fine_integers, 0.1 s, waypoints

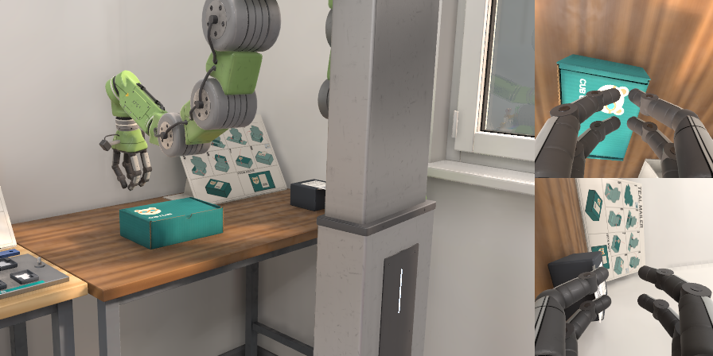R 340 -531 916, 100 0 9, -8 -6 99, 32, tips 18 -24 147, 18 24 147, -18 24 147, -18 -23 147. L 593 65 957, 6 -11 -99, 100 5 5, 8, tips 18 12 146, 18 -12 146, -18 -11 146, -18 12 147. Base. Camera -735 1075 1324, 63 -75 -21, -76 -65 2
34009,-53121,91568,11870,11212,12965,3191,1836,-2395,14678,1842,2397,14659,-1842,2387,14659,-1842,-2348,14658,59257,6540,95731,20869,21864,-663,798,1849,1206,14630,1842,-1192,14640,-1842,-1128,14628,-1842,1181,14667,0,0,0

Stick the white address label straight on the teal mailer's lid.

33499,-55607,90383,11841,11027,12187,3181,1836,-2360,14696,1842,2433,14680,-1842,2412,14666,-1842,-2439,14679,59251,6502,95727,20873,21866,-666,850,1848,1150,14591,1842,-1227,14653,-1842,-1160,14640,-1842,1158,14629,-70,-5,-1
